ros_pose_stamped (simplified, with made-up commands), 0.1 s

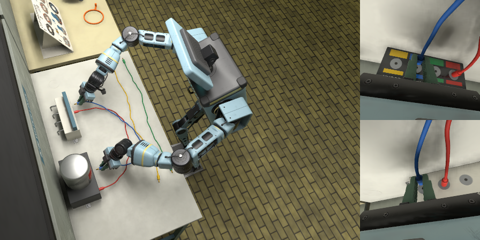R 709 -274 50, 55 1 -83, 0 100 2, 13. L 709 161 51, 58 0 -81, 0 100 -1, 13. Base. Camera 773 802 1725, -30 -40 -87, -91 40 13
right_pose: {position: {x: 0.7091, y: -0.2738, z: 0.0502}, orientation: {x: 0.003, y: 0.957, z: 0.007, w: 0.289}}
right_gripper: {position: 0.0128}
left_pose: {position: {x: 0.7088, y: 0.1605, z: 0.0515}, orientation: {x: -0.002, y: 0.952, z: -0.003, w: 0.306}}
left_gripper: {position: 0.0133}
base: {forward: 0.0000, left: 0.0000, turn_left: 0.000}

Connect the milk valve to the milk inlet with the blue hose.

right_pose: {position: {x: 0.7135, y: -0.2744, z: 0.0512}, orientation: {x: 0.003, y: 0.957, z: 0.007, w: 0.288}}
right_gripper: {position: 0.0003}
left_pose: {position: {x: 0.7131, y: 0.1610, z: 0.0526}, orientation: {x: 0.001, y: 0.954, z: -0.007, w: 0.298}}
left_gripper: {position: 0.0000}
